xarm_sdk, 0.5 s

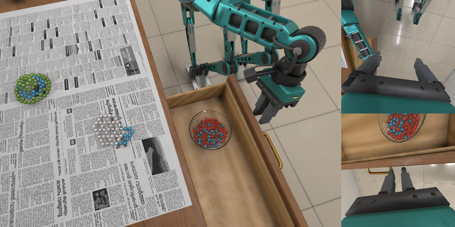R 591 -243 711, 28 -21 -94, -96 -5 -28, 21. L 402 -79 1053, 0 0 -100, 0 100 0, 94. Camera 753 -544 1253, -40 11 -91, 28 96 0
right.set_servo_cartesian([591.3, -243.3, 710.6, -163.3, -12.1, -90.9])
right.set_gripper_position(186)
left.set_servo_cartesian([401.9, -79.4, 1053.3, -180.0, 0.0, 180.0])
left.set_gripper_position(850)

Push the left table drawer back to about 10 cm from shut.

right.set_servo_cartesian([591.3, -293.0, 710.6, -163.3, -12.1, -90.8])
